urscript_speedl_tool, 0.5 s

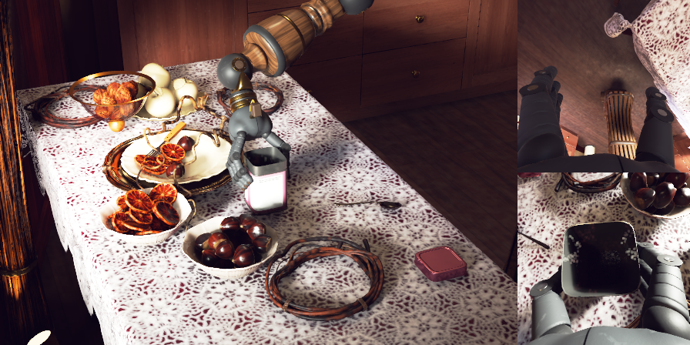R -7 860 1542, 25 72 -65, -93 0 -36, 68, tips 0 -45 145, 23 39 147, 0 40 147, -23 40 147. L 659 737 1030, 0 100 0, -91 0 41, 126, tips 0 76 145, 23 -74 147, 0 -74 147, -23 -74 147. Camera 931, -1 48 88, 100 2 0

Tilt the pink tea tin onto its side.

speedl(in_tool([0.003, 0.000, -0.003, 0.00, 0.00, 0.00]), a=5) # right
rq_move(148) # right
set_thumb([0.000, 0.000, 0.000]) # right
set_index([0.000, 0.000, 0.000]) # right
set_middle([0.000, 0.000, 0.000]) # right
set_ring([0.000, 0.000, 0.000]) # right
speedl(in_tool([0.000, 0.000, 0.000, 0.00, 0.00, 0.00]), a=5) # left
rq_move(0) # left
set_thumb([0.000, 0.000, 0.000]) # left
set_index([0.000, 0.000, 0.000]) # left
set_middle([0.000, 0.000, 0.000]) # left
set_ring([0.000, 0.000, 0.000]) # left
